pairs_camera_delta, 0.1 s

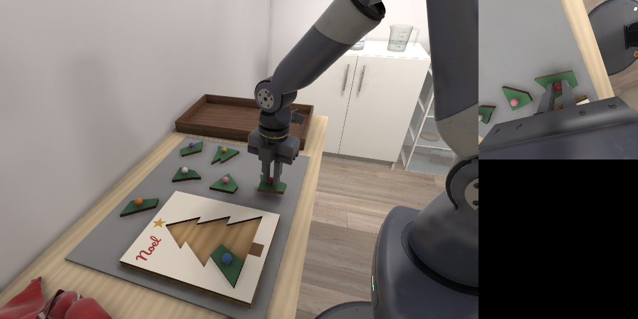R 80 47 728, 2 82 56, 86 27 -43, 17. Base. Camera 511, -2 -83 -56

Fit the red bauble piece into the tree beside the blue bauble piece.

position x=+0 y=-3 z=-2 rotation rx=+0.0 ry=+0.0 rz=+0.1 grip=-4 | base forward=+0 left=+0 turn_left=+0.0
